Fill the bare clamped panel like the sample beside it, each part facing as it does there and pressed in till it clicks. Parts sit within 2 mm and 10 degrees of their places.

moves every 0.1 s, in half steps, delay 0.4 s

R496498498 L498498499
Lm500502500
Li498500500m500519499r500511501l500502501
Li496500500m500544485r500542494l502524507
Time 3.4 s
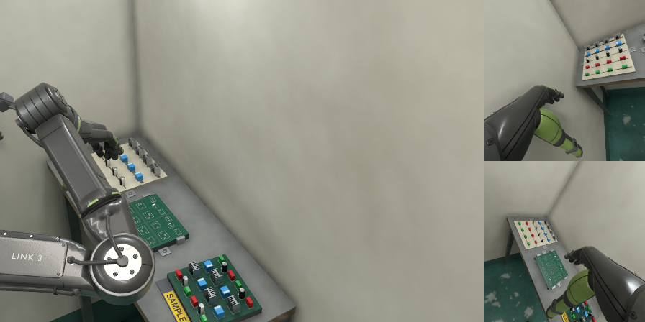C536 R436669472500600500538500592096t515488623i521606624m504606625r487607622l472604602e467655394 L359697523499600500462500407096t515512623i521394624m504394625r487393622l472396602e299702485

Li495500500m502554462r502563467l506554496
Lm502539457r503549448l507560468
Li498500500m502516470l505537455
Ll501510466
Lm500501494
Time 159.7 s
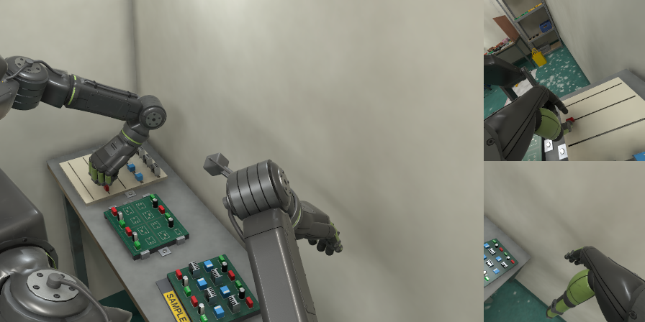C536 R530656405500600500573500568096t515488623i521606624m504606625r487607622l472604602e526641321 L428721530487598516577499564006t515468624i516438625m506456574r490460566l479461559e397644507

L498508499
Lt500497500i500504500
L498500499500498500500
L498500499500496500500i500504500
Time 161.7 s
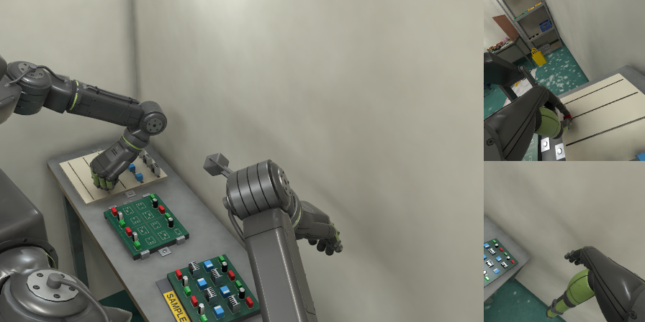C536 R530656405500600500573500568096t515488623i521606624m504606625r487607622l472604602e526641321 L428725530487598516577499564000t515463623i517445625m506456568r490460560l479460554e397646507

L539492435499414502500m500499498r499499499e493510501
L542498434500408500500e473514504
L543500437501406498500e456510506
L543500441498406499500e445504505
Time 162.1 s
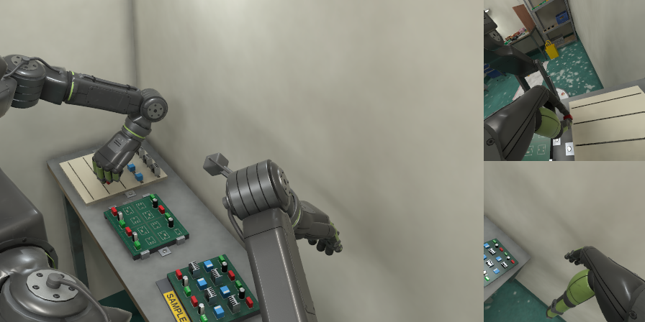C536 R530656405500600500573500568096t515488623i521606624m504606625r487607622l472604602e526641321 L432716525484598513559499580000t515463624i517445625m507456564r491459557l479459552e396642508

L542498447498406499500
L543500453500406500500
L547500459501404498500
L547498466501404498500e443488501
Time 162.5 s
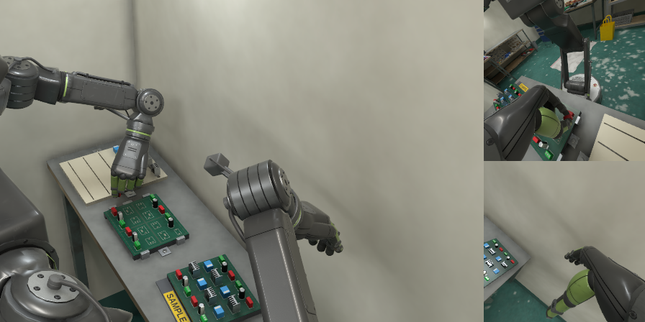C536 R530656405500600500573500568096t515488623i521606624m504606625r487607622l472604602e526642321 L441716511479598500497499600000t515463624i517445625m507455563r490458556l478459551e390644509

L545498474501408498500e454482501
L541498483501420498500e472480501
L535500489501432498500e494470503
L532500492503440499500
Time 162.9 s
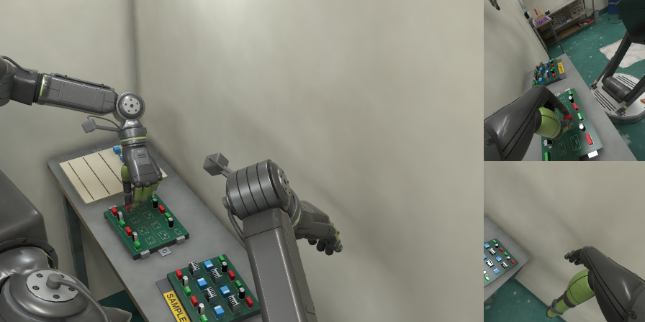C536 R530656405500600500573500568096t515488623i521606624m504606625r487607622l472604602e526642321 L451716500483598486433499574000t515463624i517445625m507455563r490458556l478459551e378645509

L529498493503446499500
L523498494500452500500
L523498494500454500500e509504500
L525498495500454500500e499538497
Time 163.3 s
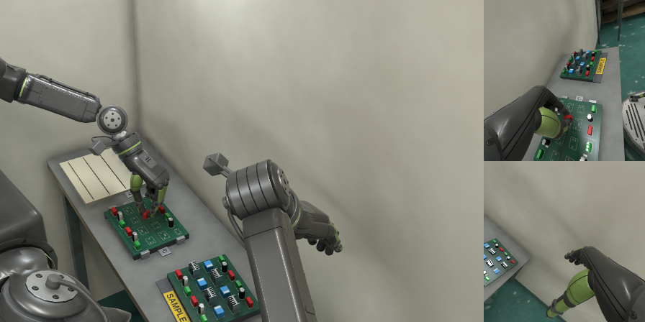C536 R530656405500600500573500568096t515488623i521606624m504606625r487607622l472604602e526642321 L461716496494598479403499522000t515463624i517445625m507455563r490458556l478459551e372639510

L529504497500446500500e501562494
L536508501503434499500e517576489
L536516501503436499500e529568488
L527524501501454498500t502490497r500499500
